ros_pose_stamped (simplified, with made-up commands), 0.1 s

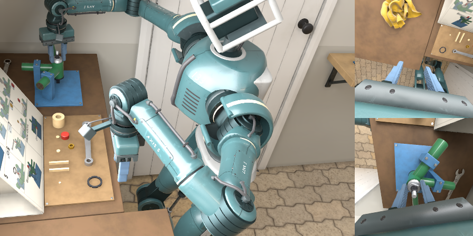R 483 -407 134, 0 -1 -100, 95 31 -1, 33. L 356 280 294, 0 0 -100, 1 -100 0, 56. Base. Camera 496 950 1040, -27 -72 -64, -96 22 16
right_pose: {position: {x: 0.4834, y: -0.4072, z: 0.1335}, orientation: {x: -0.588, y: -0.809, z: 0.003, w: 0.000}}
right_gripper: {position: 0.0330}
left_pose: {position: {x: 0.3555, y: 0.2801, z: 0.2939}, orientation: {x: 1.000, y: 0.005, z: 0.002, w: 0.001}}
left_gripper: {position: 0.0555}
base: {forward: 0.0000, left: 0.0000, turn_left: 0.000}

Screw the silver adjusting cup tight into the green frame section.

right_pose: {position: {x: 0.4834, y: -0.4071, z: 0.1333}, orientation: {x: -0.698, y: -0.716, z: 0.003, w: 0.001}}
right_gripper: {position: 0.0009}
left_pose: {position: {x: 0.3554, y: 0.2801, z: 0.2936}, orientation: {x: 1.000, y: 0.004, z: 0.001, w: 0.001}}
base: {forward: -0.0001, left: -0.0001, turn_left: 0.000}
